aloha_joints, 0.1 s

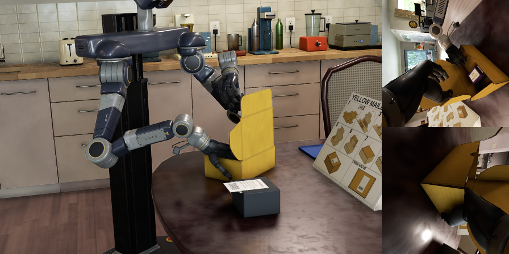R joints 55 34 -80 102 46 -58 -76, 515 -98 771, 66 -9 -74, -1 99 -13, 5, tips 12 37 123, 20 57 124, 4 57 124, -12 56 121, -28 57 109. L joints 41 43 -53 132 51 -89 -47, 422 80 963, 69 2 -73, -5 100 -2, 31, tips 15 -24 124, 21 -70 125, 4 -69 125, -13 -71 122, -28 -72 109. Torso joints 485. Base. Camera 1571 -1430 1368, -66 71 -24, 74 67 -4
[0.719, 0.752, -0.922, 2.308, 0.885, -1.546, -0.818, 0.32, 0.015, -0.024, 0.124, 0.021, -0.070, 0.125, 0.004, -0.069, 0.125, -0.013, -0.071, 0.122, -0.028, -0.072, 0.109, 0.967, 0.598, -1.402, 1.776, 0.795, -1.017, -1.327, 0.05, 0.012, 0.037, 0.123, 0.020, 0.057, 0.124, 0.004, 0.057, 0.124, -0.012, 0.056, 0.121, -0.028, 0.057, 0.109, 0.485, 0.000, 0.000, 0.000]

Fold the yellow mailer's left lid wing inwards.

[0.841, 0.596, -1.098, 2.306, 0.751, -1.488, -0.931, 0.26, 0.015, -0.030, 0.123, 0.021, -0.067, 0.125, 0.004, -0.067, 0.125, -0.013, -0.071, 0.122, -0.028, -0.072, 0.109, 0.983, 0.583, -1.418, 1.758, 0.788, -0.996, -1.353, 0.00, 0.017, 0.056, 0.116, 0.020, 0.049, 0.121, 0.004, 0.055, 0.123, -0.012, 0.056, 0.121, -0.028, 0.057, 0.109, 0.484, 0.000, 0.000, 0.000]
